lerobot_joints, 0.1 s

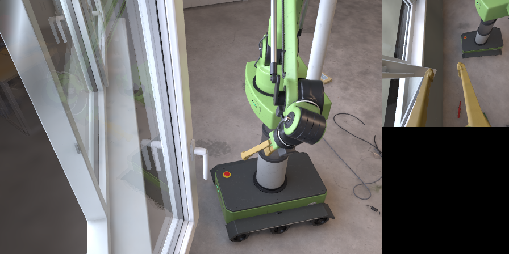R joints -73 23 118 -25 112 -28, 318 552 1163, 26 -47 -84, -96 -17 -21, 64. Torso joints 312. Camera 602 1270 2032, -9 -71 -70, -98 18 -6
{"j1.pos": -73.5, "j2.pos": 22.8, "j3.pos": 118.2, "j4.pos": -25.4, "j5.pos": 111.7, "j6.pos": -28.0, "grip.pos": 67, "t1.pos": 312.0}

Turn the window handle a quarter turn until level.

{"j1.pos": -74.2, "j2.pos": 24.8, "j3.pos": 120.2, "j4.pos": -35.4, "j5.pos": 108.4, "j6.pos": -47.2, "grip.pos": 67, "t1.pos": 312.0}
